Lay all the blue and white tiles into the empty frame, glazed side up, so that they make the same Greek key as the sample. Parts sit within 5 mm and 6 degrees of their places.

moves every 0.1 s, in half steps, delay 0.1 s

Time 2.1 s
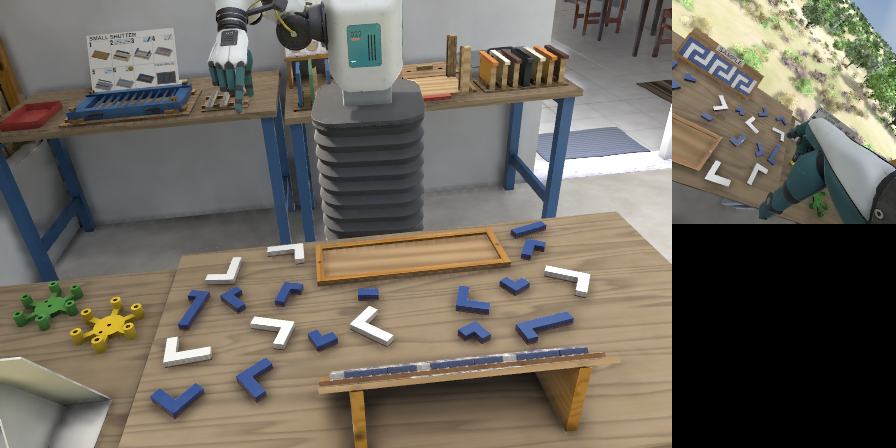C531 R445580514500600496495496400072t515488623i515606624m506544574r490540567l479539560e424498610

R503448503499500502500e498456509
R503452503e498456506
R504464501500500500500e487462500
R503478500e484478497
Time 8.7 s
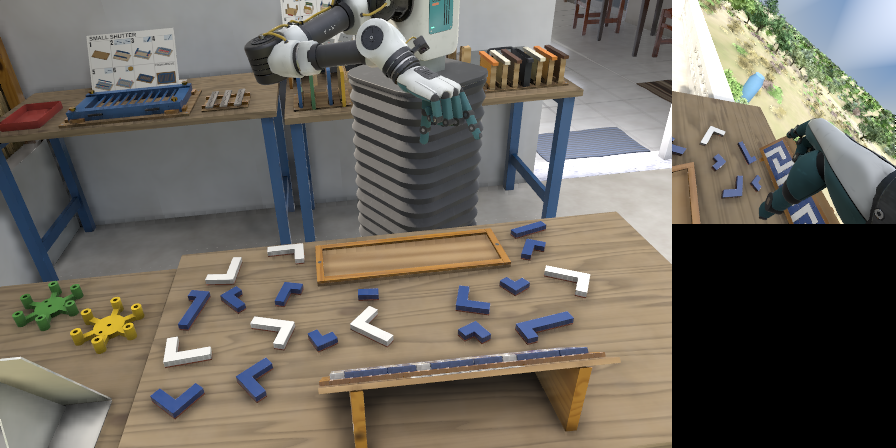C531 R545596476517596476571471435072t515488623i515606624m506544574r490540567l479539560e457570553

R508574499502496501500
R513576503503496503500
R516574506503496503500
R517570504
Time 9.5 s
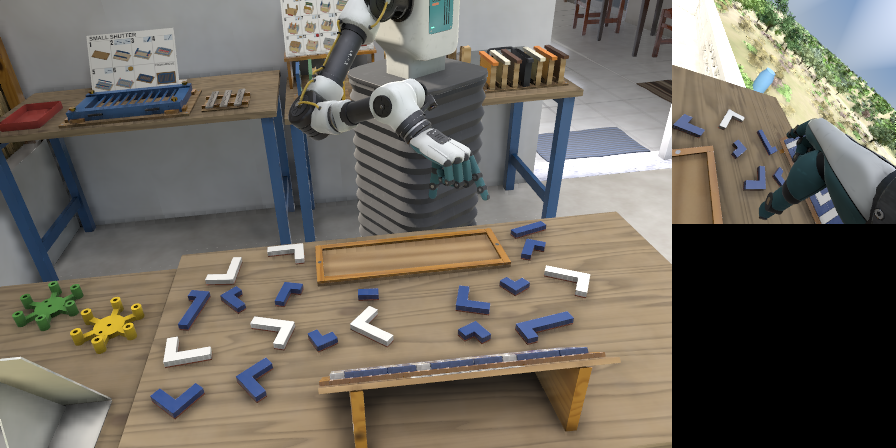C531 R550626475515597480574476438072t515488623i515606624m506544574r490540567l479539560e478609560

R534552500505502507500
R541550504505500507500
R548548509505496507500
R551546514506496505500
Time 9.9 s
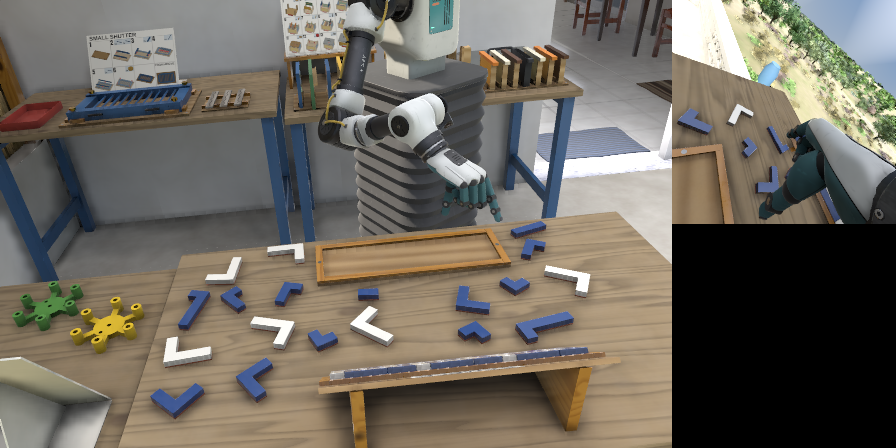C531 R558637475510598484575481437072t515488623i515606624m506544574r490540567l479539560e494620562

R553540519508494506500
R556536521508492506500
R556532524506492505500
R557528525506492505500
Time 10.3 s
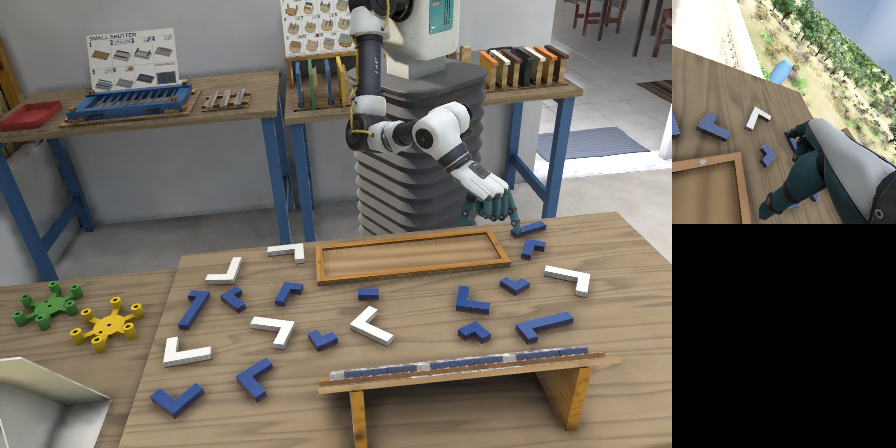C531 R569646479507599489579488440072t515488623i515606624m506544574r490540567l479539560e511625565

R558524528506492505500
R555518528506490505500
R552518529506490505500
R549512526505490504500
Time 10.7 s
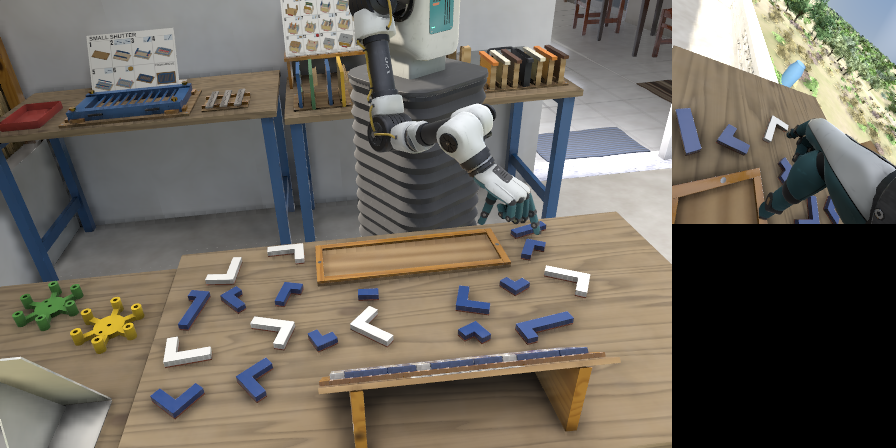C531 R581651485503600495583494445072t515488623i515606624m506544574r490540567l479539560e526627568

R543510526505490504500
R542508525505492504500
R536506523503494503500
R530504520502494501500
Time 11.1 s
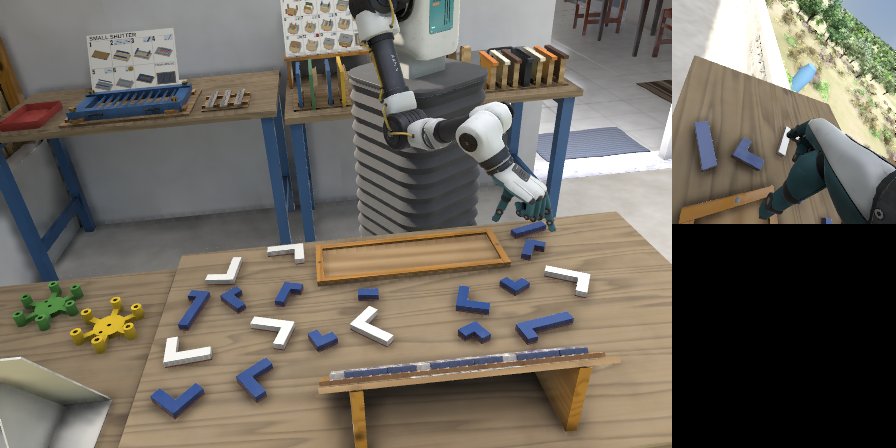C531 R590653490501600498587498450072t515488623i515606624m506544574r490540567l479539560e536627570

R525504516502494501500
R519502511502494501500
R512502508
R508502506
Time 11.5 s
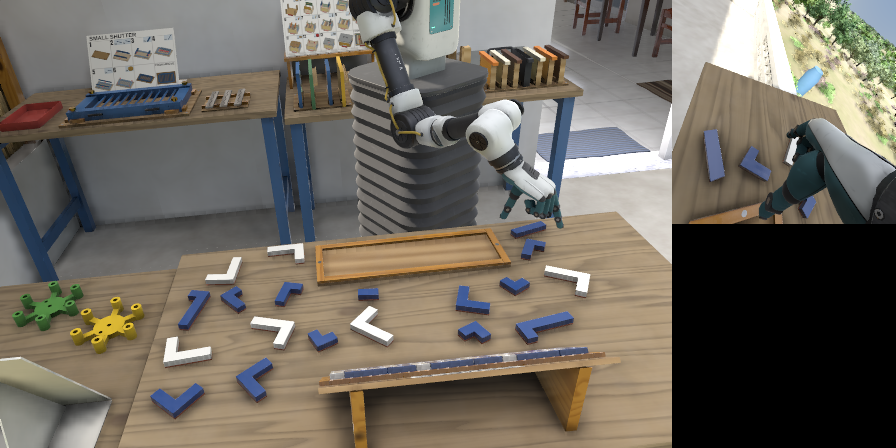C531 R595653493500600499589500454072t515488623i515606624m506544574r490540567l479539560e541626572

hold
hold
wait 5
R502508504503500500500t500506502i500494502
R502516504503498500500t500512502i500489502
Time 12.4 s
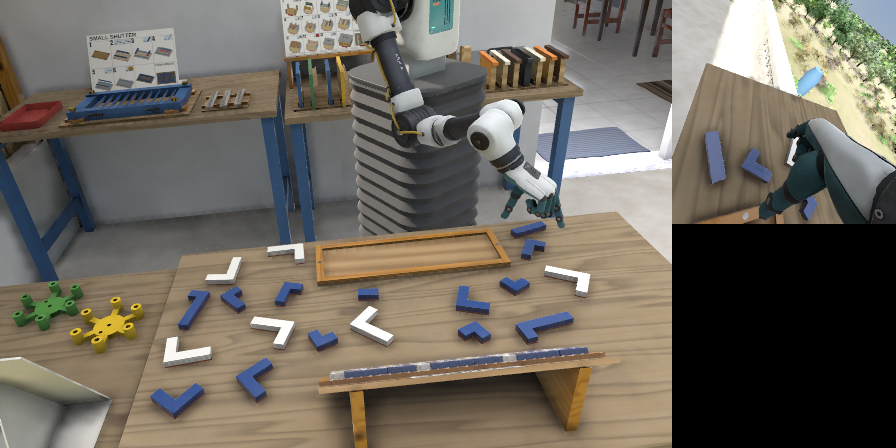C531 R596653494500600499589500454072t515488623i515606624m506544574r490540567l479539560e542626572

R500520503t500511501i500488501
R500522503t500510499i500489497
R500522503t500508495i500490491
R502522501t500510489i501487483
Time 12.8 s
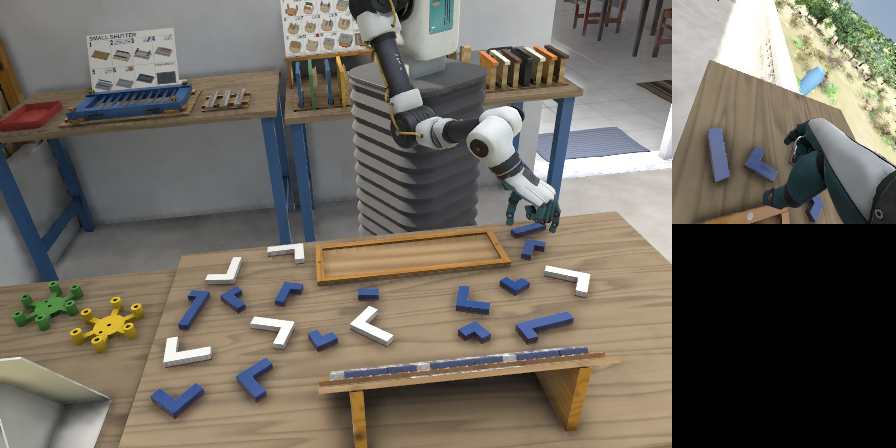C531 R596658494500600501589500455049t515502624i515589624m506544574r490540567l479539560e541626573

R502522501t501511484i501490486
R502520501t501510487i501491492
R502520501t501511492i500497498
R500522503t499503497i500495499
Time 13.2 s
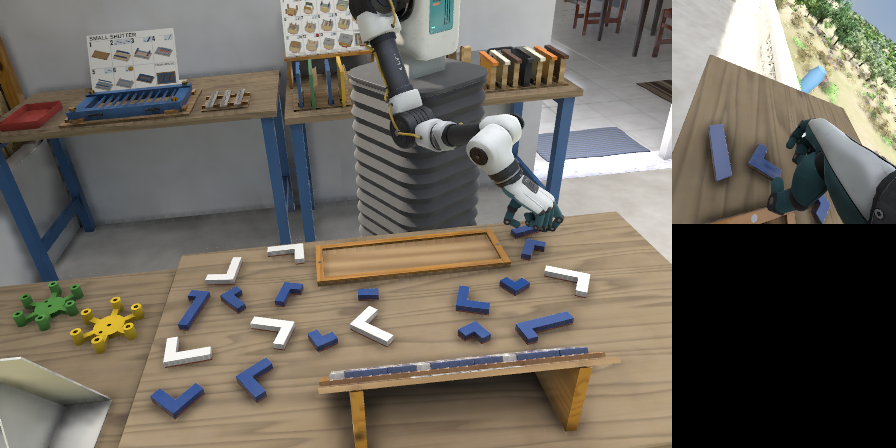C531 R596661494500600501589500455029t517515609i517576608m506544574r490540567l479539560e541627573

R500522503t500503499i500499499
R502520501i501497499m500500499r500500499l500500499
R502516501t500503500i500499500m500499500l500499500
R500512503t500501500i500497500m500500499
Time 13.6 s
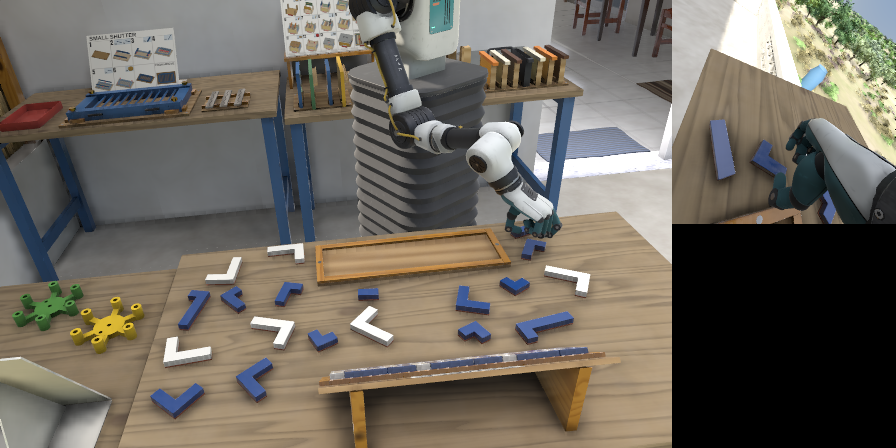C531 R596666494500600501589500455021t517521606i517571607m506544574r490540566l479539559e540627574

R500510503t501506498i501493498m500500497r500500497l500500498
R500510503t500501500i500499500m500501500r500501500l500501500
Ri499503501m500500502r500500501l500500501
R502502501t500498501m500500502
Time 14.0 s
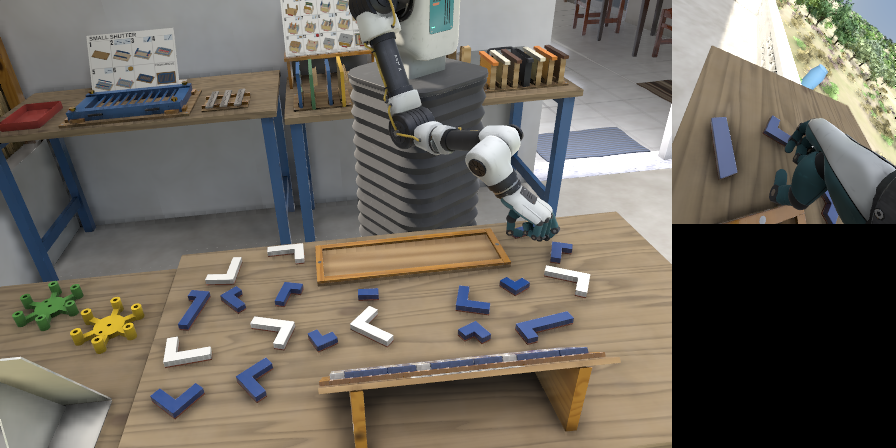C531 R596668494500600501589500455016t517524606i517568607m506544573r490540565l479539559e540627574

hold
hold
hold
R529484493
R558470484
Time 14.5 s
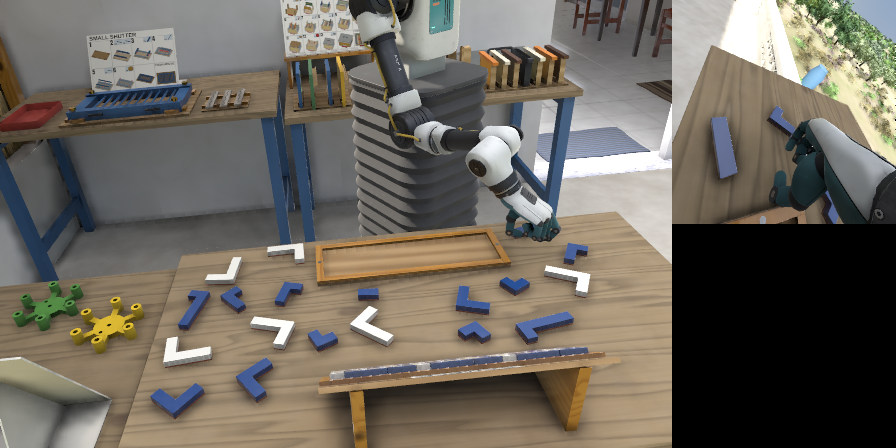C531 R596668494500600501589500455019t517523606i517571608m506544574r490540566l478539560e540627574

R582476475
R589496473
R571516479
R542528488
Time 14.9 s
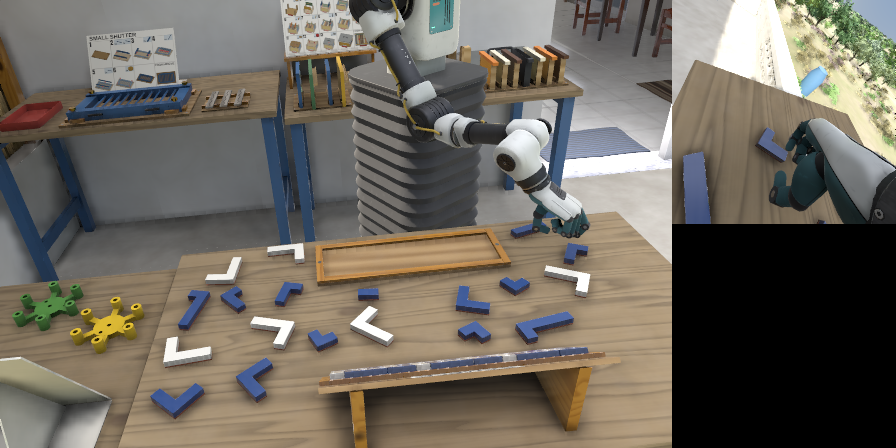C531 R611664489500600501589500455019t517523606i517571608m506544574r490540566l478539560e553619568

R520522496
R506508500497502500500
hold
hold
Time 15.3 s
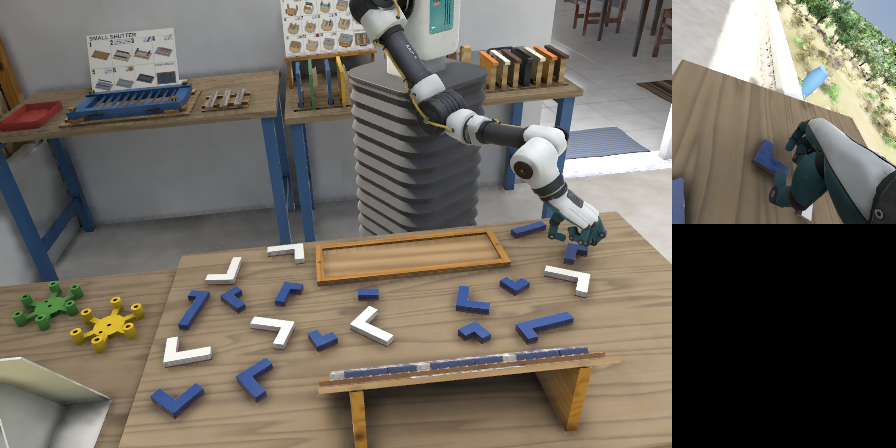C531 R617668487500600501589500455019t517523606i517571608m506544574r490540566l478539560e557616565

R499502502500500500500
R499506502
R500510500
R500512500
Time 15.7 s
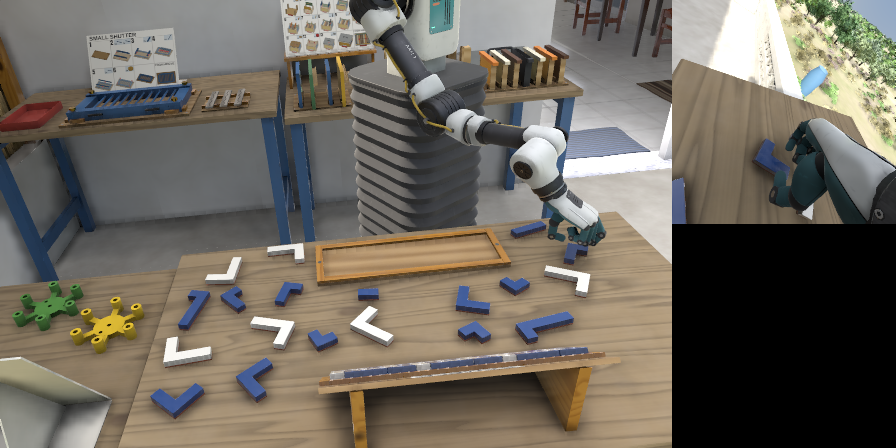C531 R617669487500600501589500454019t517523606i517571608m506544574r490540566l478539560e557616566

R499512502
R499512502
R500512503
R502512501
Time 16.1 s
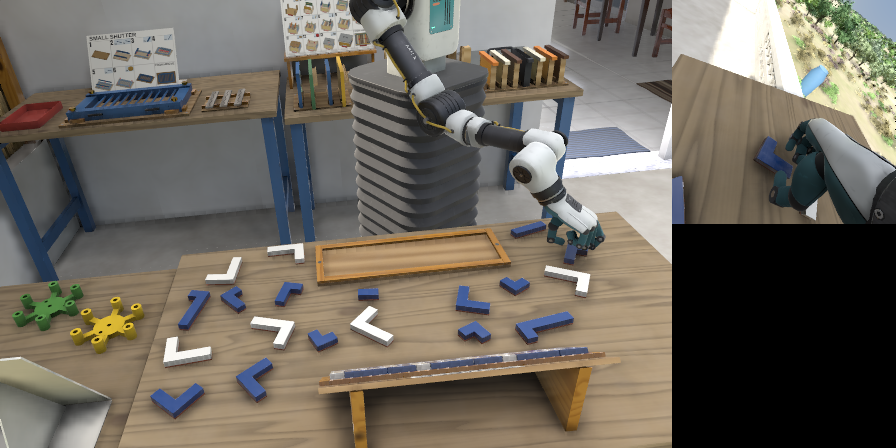C531 R617671487500600501589501454019t517523606i517571608m506544574r490540566l478539560e557616565

R502512501
R502512501
R500512503
R500512503
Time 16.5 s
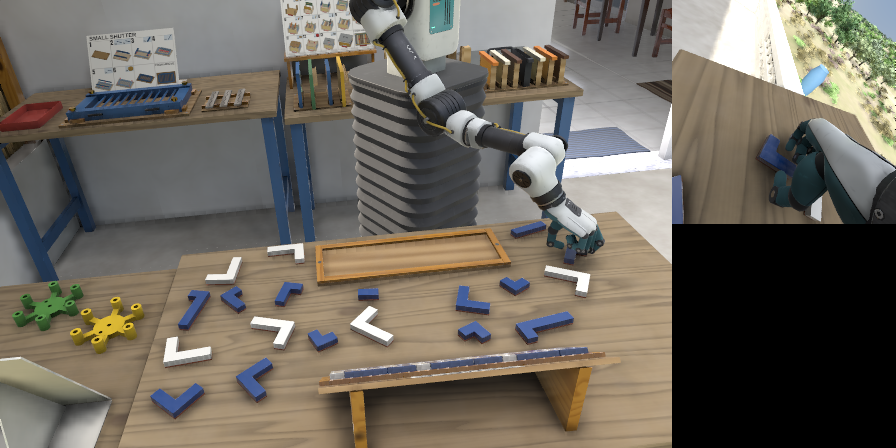C531 R617673487500600501589501454019t517523606i517571608m506544574r490540566l478539560e557615565

R499512502
R500510500
R502506501
R500504503
